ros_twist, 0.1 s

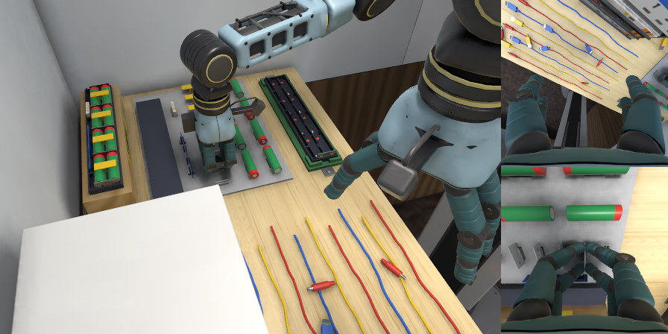R 379 -438 30, 0 0 -100, 50 87 0, 0, tips 19 -6 131, 19 9 131, -19 8 131, -19 -7 131. L 457 -84 268, 0 0 -100, 0 -100 0, 112, tips 19 66 131, 19 -66 131, -19 -66 131, -19 66 131. Base. Camera 716 -43 561, -51 -46 -73, -68 73 0

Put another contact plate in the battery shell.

right_twist: {linear: {x: -0.013, y: 0.004, z: 0.066}, angular: {x: 0.00, y: 0.00, z: 0.00}}
right_gripper: {position: 0.001}
right_thumb: {thumb_x: 0.000, thumb_y: 0.032, thumb_z: -0.018}
right_index: {index_x: 0.000, index_y: -0.060, index_z: -0.033}
right_middle: {middle_x: 0.000, middle_y: -0.054, middle_z: -0.030}
right_ring: {ring_x: 0.000, ring_y: 0.063, ring_z: -0.030}
left_twist: {linear: {x: 0.000, y: 0.000, z: 0.000}, angular: {x: 0.00, y: 0.00, z: 0.00}}
left_gripper: {position: 0.112}
left_thumb: {thumb_x: 0.000, thumb_y: 0.000, thumb_z: 0.000}
left_index: {index_x: 0.000, index_y: 0.000, index_z: 0.000}
left_middle: {middle_x: 0.000, middle_y: 0.000, middle_z: 0.000}
left_ring: {ring_x: 0.000, ring_y: 0.000, ring_z: 0.000}
cmd_vel: {linear: {x: 0.000, y: 0.000}, angular: {z: 0.00}}
